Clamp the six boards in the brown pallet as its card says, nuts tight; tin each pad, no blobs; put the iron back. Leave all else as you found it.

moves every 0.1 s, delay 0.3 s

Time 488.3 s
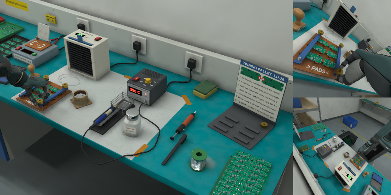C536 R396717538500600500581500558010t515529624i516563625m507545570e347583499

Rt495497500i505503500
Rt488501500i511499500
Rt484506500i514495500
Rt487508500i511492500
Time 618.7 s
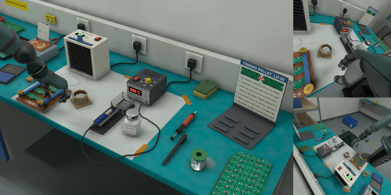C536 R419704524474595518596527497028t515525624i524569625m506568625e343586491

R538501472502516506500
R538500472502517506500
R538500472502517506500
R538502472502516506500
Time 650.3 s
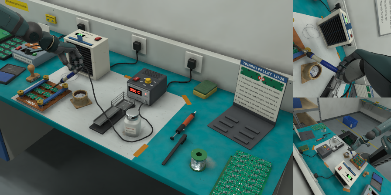C536 R433687554542588479547499588006t515535624i524556626m506556625e339587501

R511505532504499499500
R507515523503499499500
R503522513
R501523507
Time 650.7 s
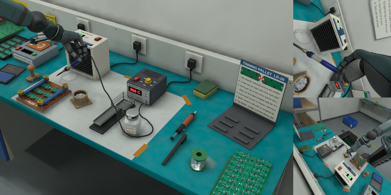C536 R438683567543589484545494589006t515535624i524556626m506556625e342591506

R501520504
R500512502
R499504501
hold
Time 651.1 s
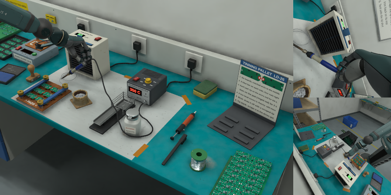C536 R439693571544589485544493589006t515535624i524556626m506556625e346597510

hold
hold
R498502501500499500500
R497504501
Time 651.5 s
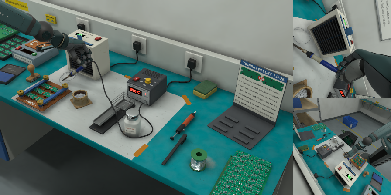C536 R439694572544589485544493589006t515535624i524556626m506556625e346598510

hold
hold
hold
hold
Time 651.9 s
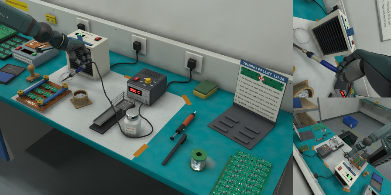C536 R438695572544589485544493590006t515535624i524556626m506556625e346598511

hold
R500501501
R500502501
R501502501
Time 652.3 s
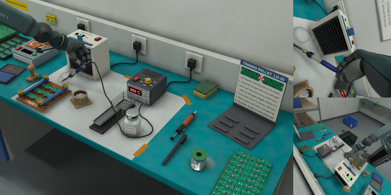C536 R438695572544589485544493590006t515535624i524556626m506556625e346598511

R501502500
hold
hold
hold
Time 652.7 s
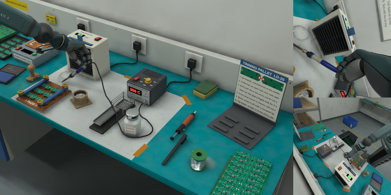C536 R439696572544589486544493590006t515535624i524556626m506556625e347599511

R500500500
hold
hold
R500496500500500500500
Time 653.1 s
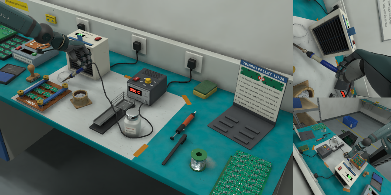C536 R439696572544589486544493590006t515535624i524556626m506556625e347599511

R501493499
R501494499
hold
hold
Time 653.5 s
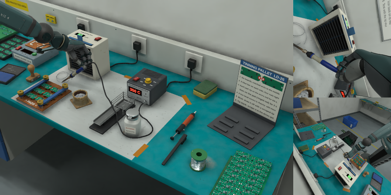C536 R439695572544589485544493590006t515535624i524556626m506556625e347598511

hold
R498501500
R497503500
hold
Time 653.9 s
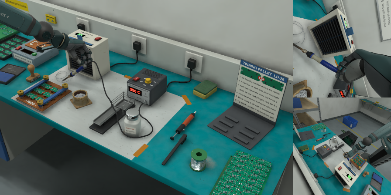C536 R439694572544589485544493590006t515535624i524556626m506556625e346598511

Rt503515495i497489495
hold
hold
hold
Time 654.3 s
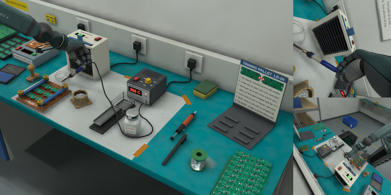C536 R438695572544589485544493590006t515535624i524556626m506556625e346598511

hold
hold
R499501501
R500502501
